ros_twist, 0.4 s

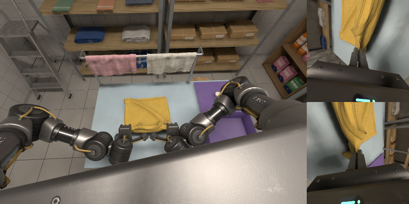R 328 -141 117, 63 -11 -77, 76 -12 64, 4. L 362 58 117, 64 -10 -76, -75 13 -65, 4. Base. Head -12 60. Camera 115 -14 787, 49 -10 -87, -21 -98 0

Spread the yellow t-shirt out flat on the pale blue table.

right_twist: {linear: {x: -0.066, y: 0.013, z: -0.074}, angular: {x: 0.06, y: 0.28, z: 0.00}}
right_gripper: {position: 0.001}
left_twist: {linear: {x: -0.065, y: 0.014, z: -0.075}, angular: {x: 0.04, y: 0.29, z: 0.00}}
left_gripper: {position: 0.002}
cmd_vel: {linear: {x: 0.000, y: 0.000}, angular: {z: 0.000}}
head: {pan: 0.00, tilt: 0.00}
